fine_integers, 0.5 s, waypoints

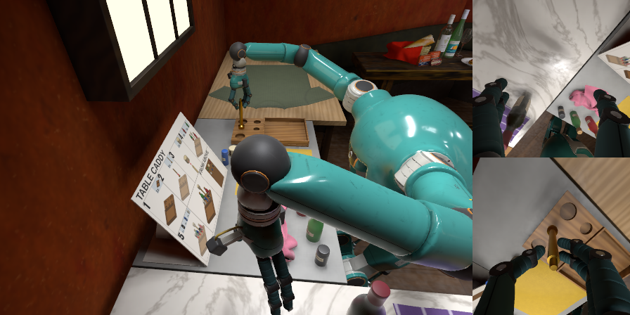R 552 -388 148, 0 1 -100, -78 -63 0, 18, tips 0 -18 145, 12 17 146, -12 17 147. L 498 468 267, 0 -1 -100, 47 -88 1, 126, tips 0 75 145, 12 -74 147, -12 -74 147. Base. Camera 510 730 711, 5 -79 -61, -100 -3 -4
55219,-38838,14835,-28284,13562,47,1803,0,-1784,14536,1151,1715,14649,-1151,1745,14689,49782,46774,26673,30379,7610,-60,12610,0,7514,14544,1151,-7406,14654,-1152,-7406,14654,0,0,0

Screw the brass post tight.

55104,-38733,14775,-31297,2232,72,1767,0,-1714,14536,1152,1701,14647,-1151,1652,14690,49783,46775,26666,30379,7610,-61,12610,0,7515,14544,1152,-7406,14654,-1151,-7406,14654,6,1,0
